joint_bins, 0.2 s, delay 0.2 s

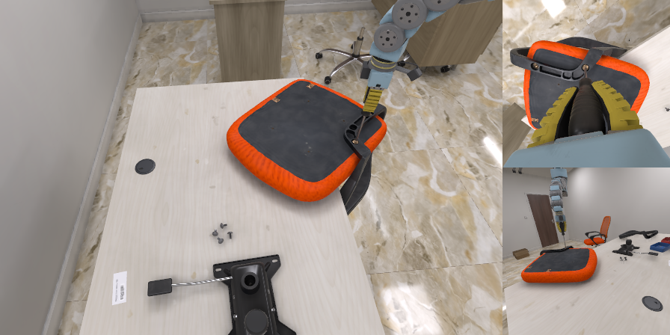R joints -3 32 7 -9 -2 -21 -21, 783 -65 253, -1 0 -100, -21 98 0, 17. Torso joints 428. Base. Camera 772 720 854, 28 -56 -78, -90 -44 -2

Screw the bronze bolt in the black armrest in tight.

122 126 132 132 132 125 154 12 128 128 128 128
